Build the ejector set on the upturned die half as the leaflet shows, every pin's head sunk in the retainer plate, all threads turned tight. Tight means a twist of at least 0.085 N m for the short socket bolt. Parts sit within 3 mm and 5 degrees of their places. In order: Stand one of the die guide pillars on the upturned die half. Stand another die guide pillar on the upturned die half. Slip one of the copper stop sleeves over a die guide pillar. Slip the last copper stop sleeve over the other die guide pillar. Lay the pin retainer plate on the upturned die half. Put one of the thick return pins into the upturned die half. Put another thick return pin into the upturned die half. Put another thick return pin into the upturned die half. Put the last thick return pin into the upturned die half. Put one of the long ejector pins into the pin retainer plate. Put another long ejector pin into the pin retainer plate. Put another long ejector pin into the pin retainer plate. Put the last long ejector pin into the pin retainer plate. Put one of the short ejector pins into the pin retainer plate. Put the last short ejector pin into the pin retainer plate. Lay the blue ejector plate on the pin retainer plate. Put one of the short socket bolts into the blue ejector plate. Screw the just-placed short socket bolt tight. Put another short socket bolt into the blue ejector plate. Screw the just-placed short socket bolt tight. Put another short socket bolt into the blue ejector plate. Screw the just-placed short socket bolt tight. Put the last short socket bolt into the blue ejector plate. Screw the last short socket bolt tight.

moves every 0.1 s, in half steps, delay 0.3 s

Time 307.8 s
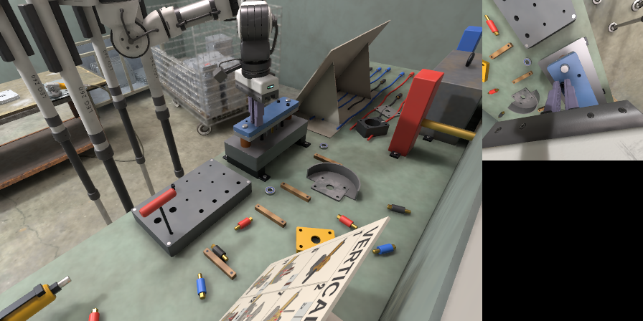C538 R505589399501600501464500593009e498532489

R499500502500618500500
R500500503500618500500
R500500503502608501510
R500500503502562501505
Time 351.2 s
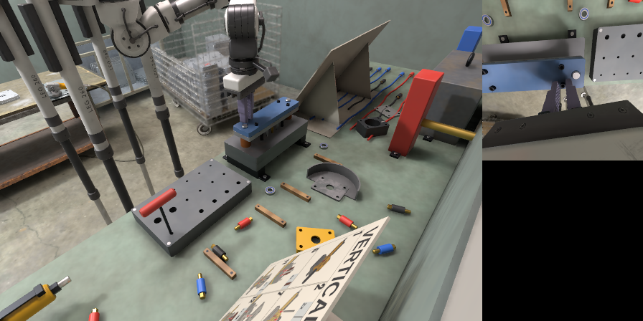C538 R498590405500600501463501407014e493518494

R500500500501394498486e503504500
Re507522501
R500500500500496500500
R502500501500554500500
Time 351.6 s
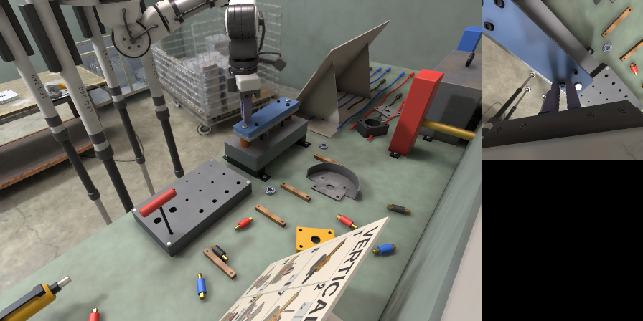C538 R498590405501600501540500408014e493519494

R500498500500592500500
R502498501500610500500
R500498500500614500500
R502498501502614501500
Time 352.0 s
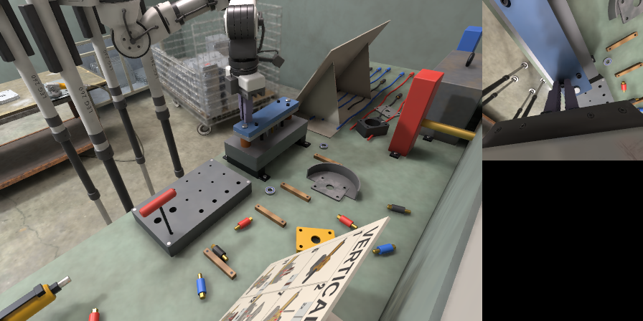C538 R498590405501600501534501406009e494524494

R500498500502614501500
R502498501500614500500
R500498500500616500500
R500498500500614500500
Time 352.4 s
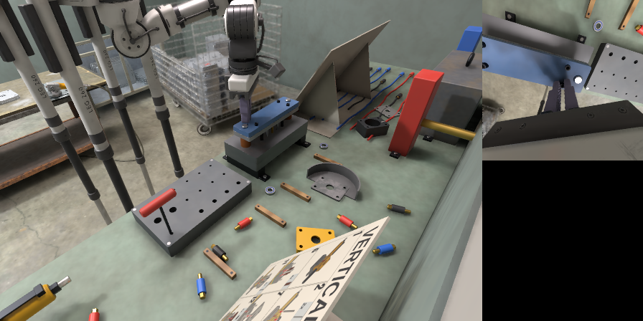C538 R498590405500600501456501410009e495529495

R500498500500614500500
R500498500500614500500e505528497
R500498500502616501500
R500498500502614501500
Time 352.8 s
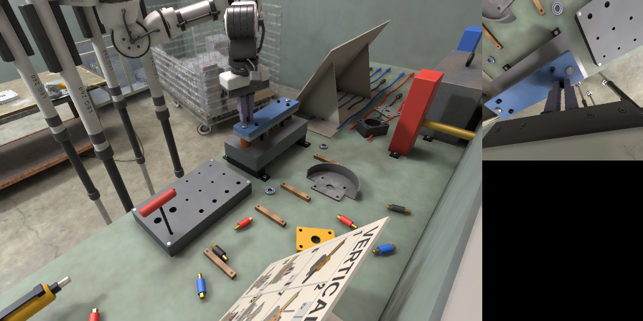C538 R498590405501600501405501469009e496533495

R500498500500614500500
R500498500500614500500
R500498500502616501500
R500498500502614501500
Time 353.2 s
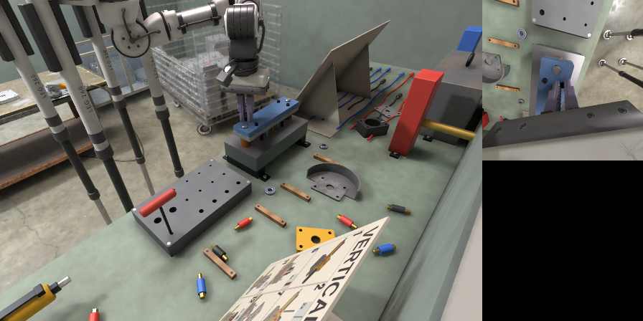C538 R498590405501600501412500547009e497538494

R500498500500614500500
R500498500500614500500
R502498501502614501500
R500498503502614501500
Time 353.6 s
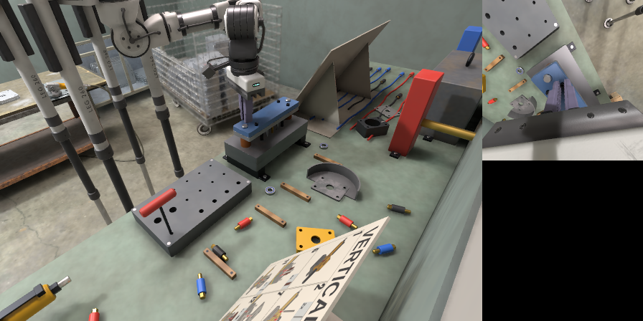C538 R498590405501600501482499598009e497541494

R500498503500616500500
R500498503500616500500
R500498503500606500500
R500498503502568501500
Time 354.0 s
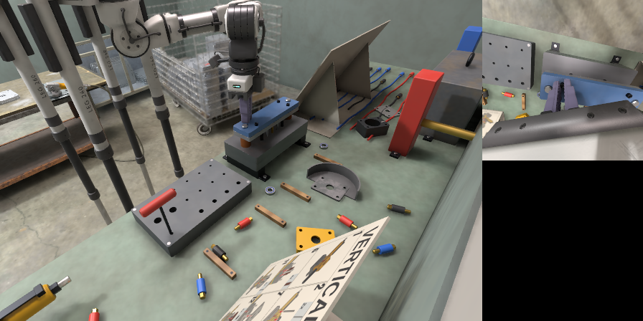C538 R498590405501600501559499581009e498544494

R500498503502528501500
hold
R500498503501500498500
hold
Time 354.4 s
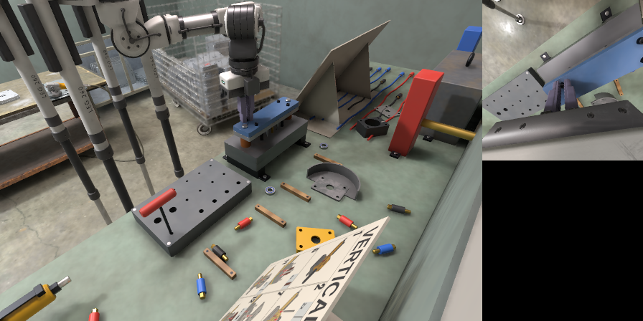C538 R498590405500600501591499542009e498545494

hold
R500498503500490500510
R500498503500474500505
R500498503500438500500e496462502
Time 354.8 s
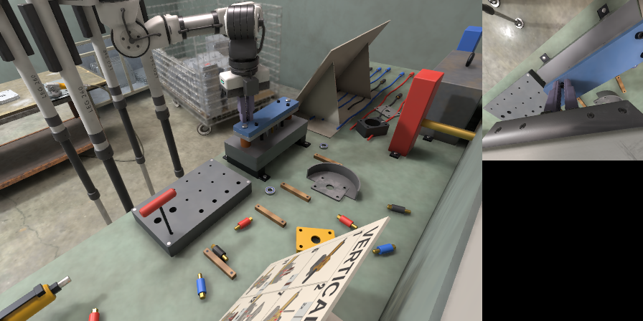C538 R498590405501600501591499541009e498545494

R500500500500406500500
R500500500500388500500
R500502500500386500500
R500500500500386500500
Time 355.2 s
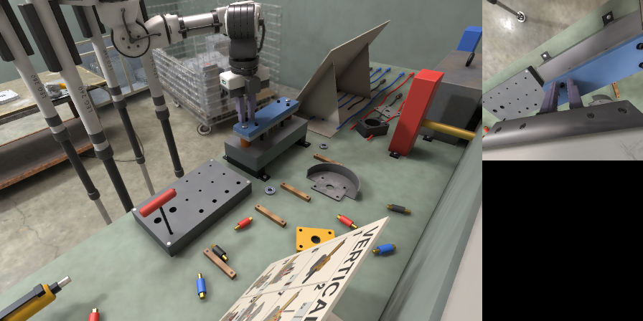C538 R498590405501600501569499572014e497540495

R498500499500386500500
R500500500500386500500
R500500500500386500500
R500500500500386500500
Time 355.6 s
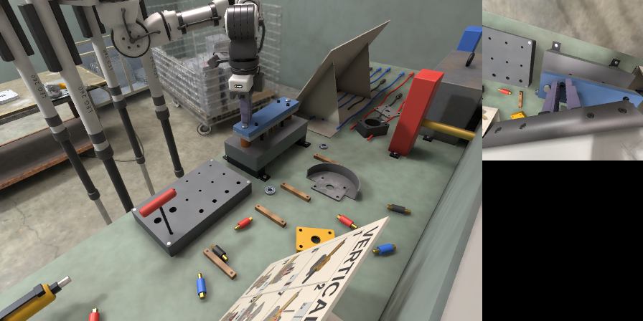C538 R498590405501600501506499600014e497536495

R500498500498386499500
R500500500498386499500
R500500500500386500500
R500500500500384500500e498492499
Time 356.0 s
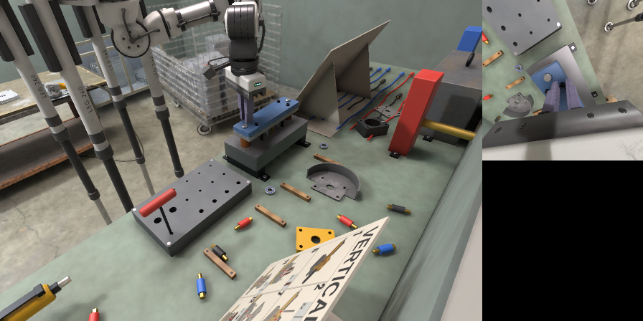C538 R498590405500600502432499574014e496531495

R500500500500384500500
R500500500498386499500e497492500
R500500500498386499500
R498500499500386500500
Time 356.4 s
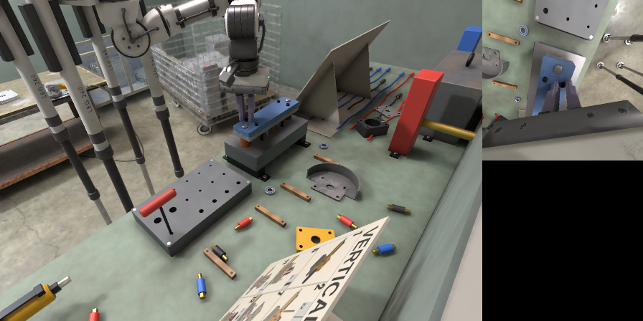C538 R498590405500600502400500492014e495528495

R500500500500386500500
R500500500500386500500
R500500500498386499500
R500500500500386500500e493474496
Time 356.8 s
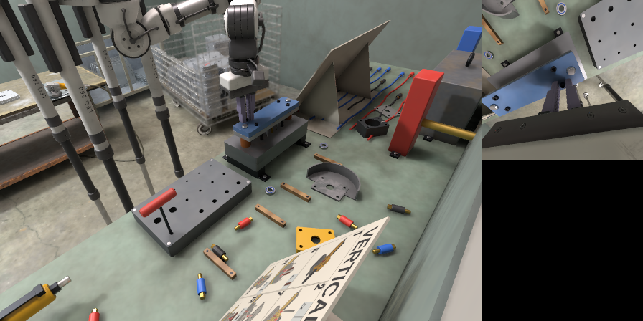C538 R498590405500600501436501423014e494523494

R500498500500386500500e497488497
R500500500500384500500e503510503
R500500500500394500486e506518502
R500500500500440500500
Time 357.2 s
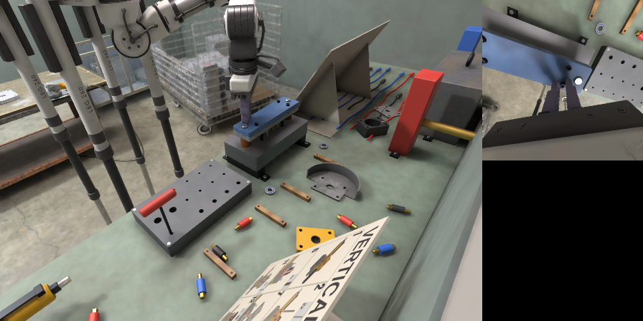C538 R498590405500600501511501401014e493518494

R500500500500496500500
R500500500500554500500
R500500500500592500500
R500500500500610500500
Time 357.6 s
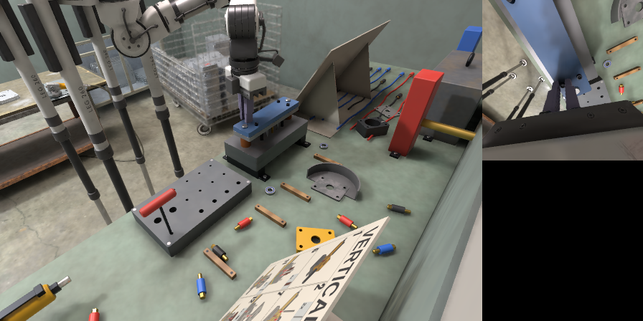C538 R498590405500600501555501416009e493521494

R500500500500614500500
R500500500500614500500
R500500500500614500500e507532501
R500500500500614500500
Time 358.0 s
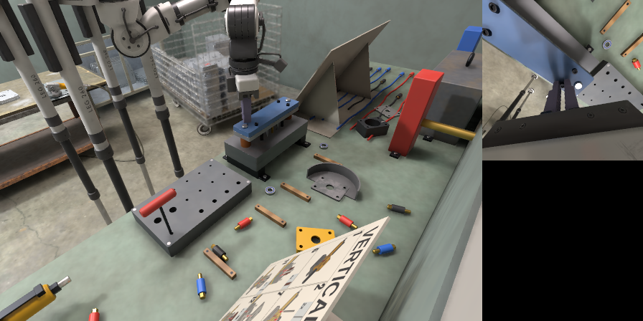C538 R498590405500600501495501400009e495526495

R500500500500616500500
R500500500500616500500
R500500500500614500500
R502500501502614501500
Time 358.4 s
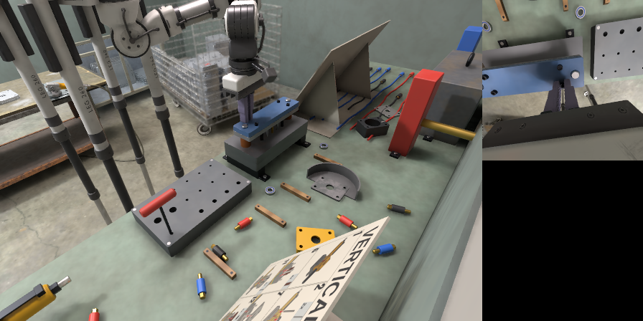C538 R498590405501600501418501442009e496531495

R502500501502614501500
R502500501500614500500
R502500501500614500500
R502500501500614500500
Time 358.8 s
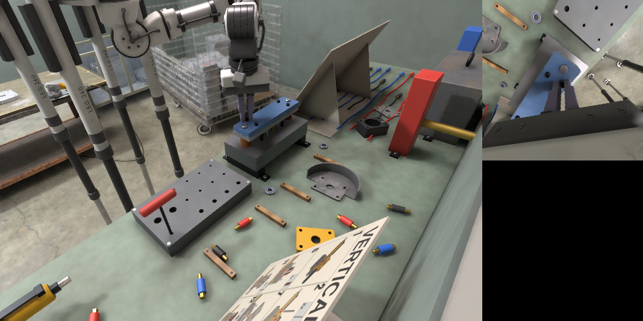C538 R498590405500600501400500509009e497535494

R502500501500614500500
R502500501500614500500
R502500501501614498500
R502500501501614498500
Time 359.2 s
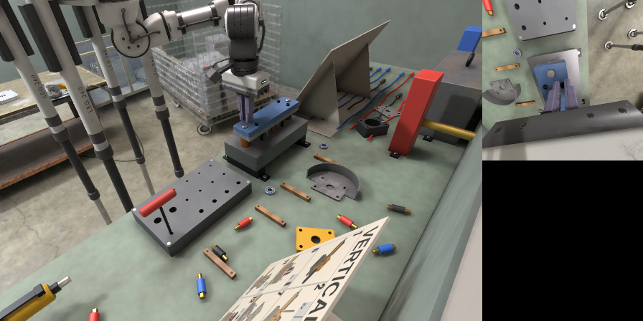C538 R498590405500600501445500584009e497539495

R502500501500614500500
R502500501502616501500e503520497
R502500501503616500500
R502500501501614498500
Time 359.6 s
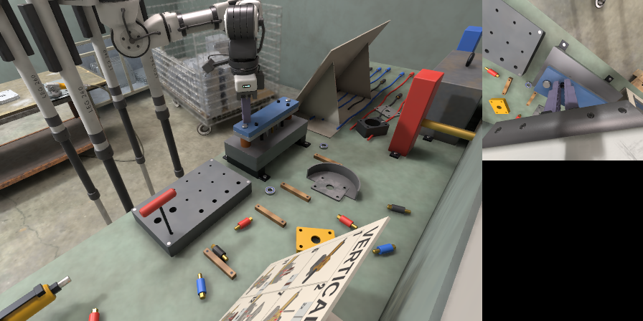C538 R498590405500600501522499597009e497542494

R502500501500604500510
R502500501500560500505
R502500501500504500500
R500500500500446500500
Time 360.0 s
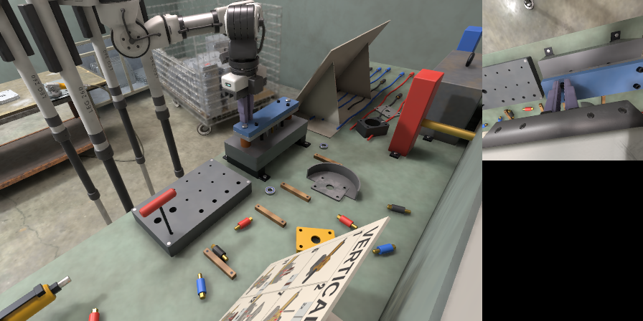C538 R498590405501600501580499560009e498545494

R500500500500408500500
R500500500500390500500
R500500500500386500500e499492504
R500500500500386500500
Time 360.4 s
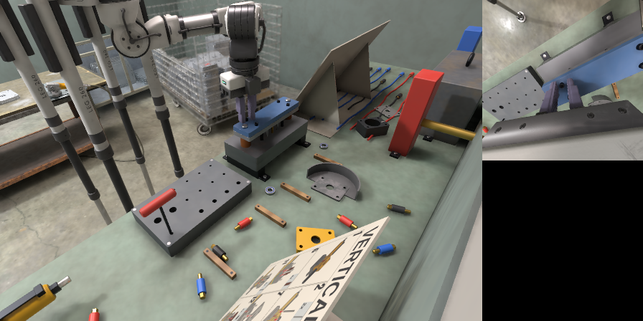C538 R498590405500600501569499572019e498544494

R500500500500386500500
R500500500500386500500
R500500500498384499500
R500500500500384500500e499488502
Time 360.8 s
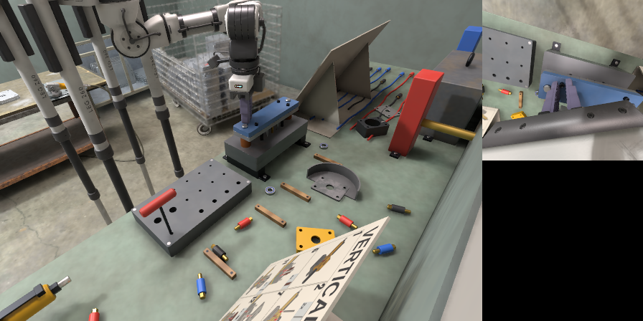C538 R498590405500600501506499600014e497541494

R497500500500386500500
R498500499500386500500
R500500500500386500500
R500500500500386500500
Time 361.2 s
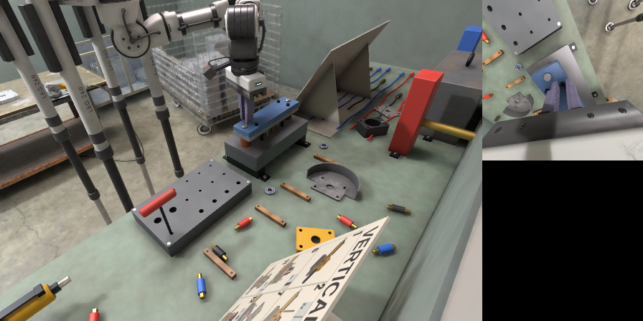C538 R499590405500600501432499573014e497538495

R500500500498386499500e496482502
R500500500498386499500
R500500500500386500500
R500500500500386500500e497482497
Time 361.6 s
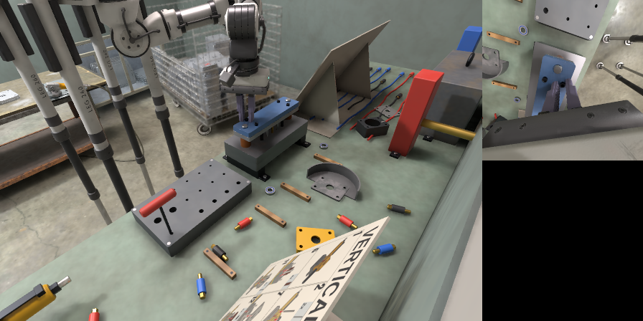C538 R498590405500600501400500492014e496534495

R500500500500386500500
R500500500500384500500
R500500500500384500500
R500498500501386498500
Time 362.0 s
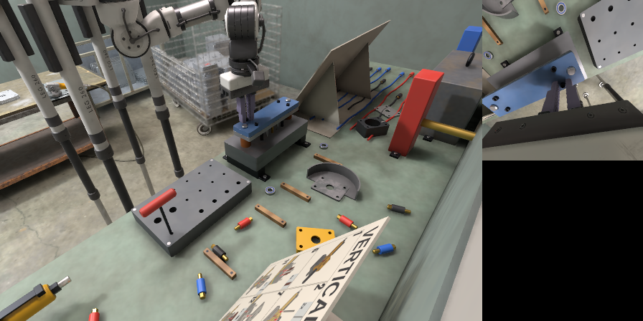C538 R498590405501600501429501430014e496530495

R500500500500386500500e494476498
R500500500498386499500
R500500500498392499500
R500500500500430500500
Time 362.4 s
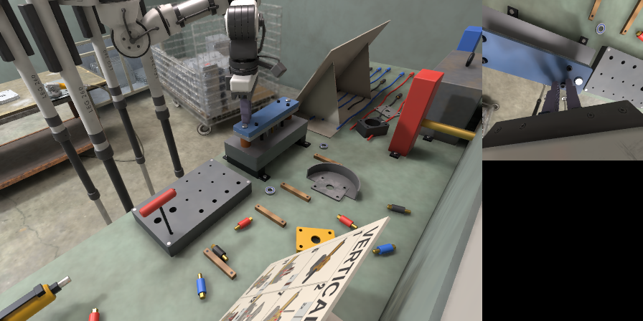C538 R498590405501600502501502400014e494524494

hold
R500500500500496500500
hold
hold
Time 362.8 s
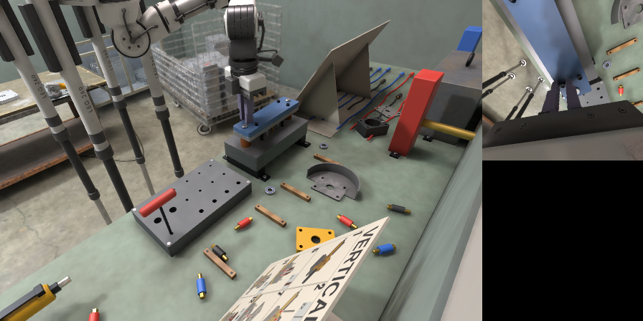C538 R498590405500600501559501419014e493521494

R500500500500510500486
R500500500500526500500
R500500500500560500500e507524501
R500500500502592501500
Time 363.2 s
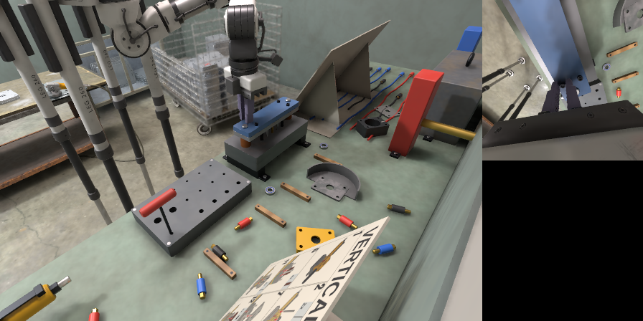C538 R498590405501600501558500419014e493521494

R500500500502610501500
R500500500500614500500
R500500500500614500500
R500500500500614500500
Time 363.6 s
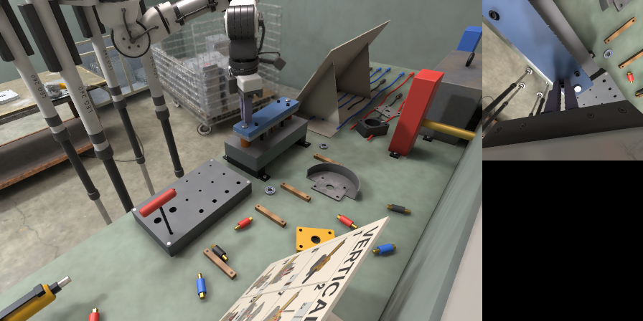C538 R498590405500600501515501401008e495526494

R500500500500614500500
R500500500502614501500
R499500502502614501500
R500500503500614500500
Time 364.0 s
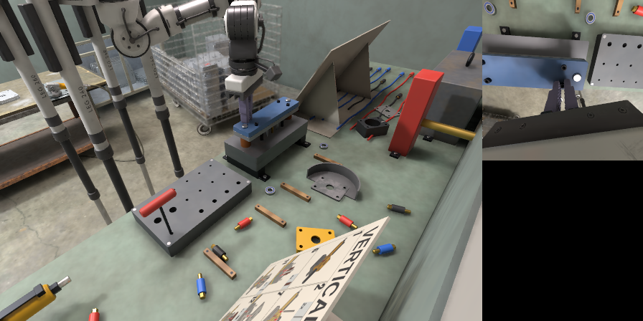C538 R498590405501600501431501427008e496530495

R502500501500614500500
R502500501502614501500
R502500501502616501500e504524498
R502500501500616500500
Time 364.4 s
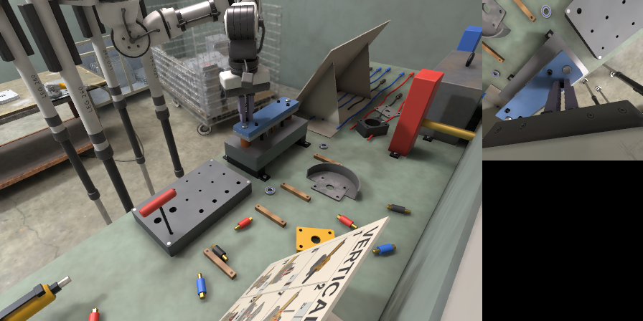C538 R498590405501600501401501489008e496534495

R502500501500614500500
R502500501500614500500
R502500501500614500500
R502500501501614498500
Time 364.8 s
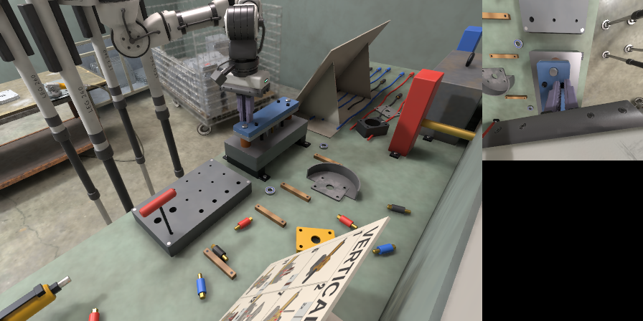C538 R498590405500600501423500564008e497539495

R502500501501614498500
R502500501503614500500
R502500501502614501500
R502500501500614500500
